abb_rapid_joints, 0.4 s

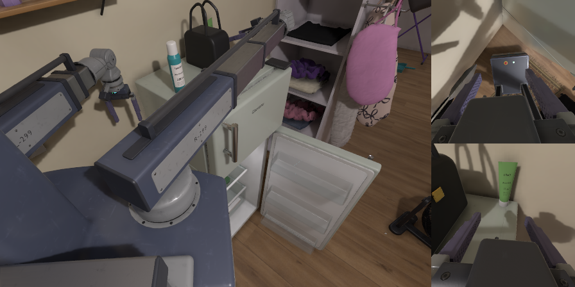R joints 31 191 194 68 -84 -87, 859 -404 1360, 57 73 -37, 79 -62 0, 80. L joints -14 29 29 0 -90 14, 495 56 1210, 0 0 -100, 0 -100 0, 80. Torso joints 959. Camera -216 -291 1739, 71 1 -70, -4 -100 -6
T_ROB_R: MoveAbsJ [31.3,191.3,193.6,68.1,-83.5,-87.4], vmax, fine, tool0;
T_ROB_R: g_MoveTo 80.0;
T_ROB_L: MoveAbsJ [-14.3,29.2,29.2,0.0,-90.0,14.3], vmax, fine, tool0;
T_ROB_L: g_MoveTo 80.0;
Set_torso [959.2];

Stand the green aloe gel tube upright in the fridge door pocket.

T_ROB_R: MoveAbsJ [28.3,204.1,206.4,66.9,-83.1,-87.1], vmax, fine, tool0;
